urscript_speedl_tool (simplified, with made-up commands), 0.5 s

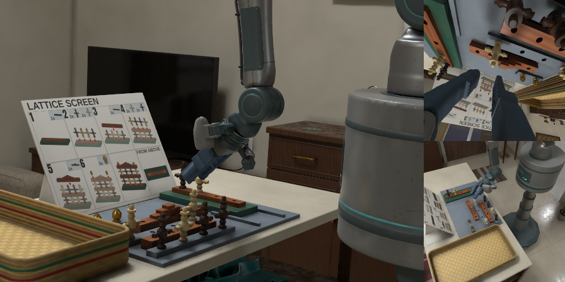R -32 341 1548, -58 72 38, -56 -1 -83, 30. Base. Camera 1329, 1 17 99, 100 -5 0

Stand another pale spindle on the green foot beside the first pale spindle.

speedl(in_tool([0.081, 0.132, -0.056, -0.49, 0.03, -0.53]), a=5)
rq_move(171)
set_base([0.000, 0.000, 0.000])
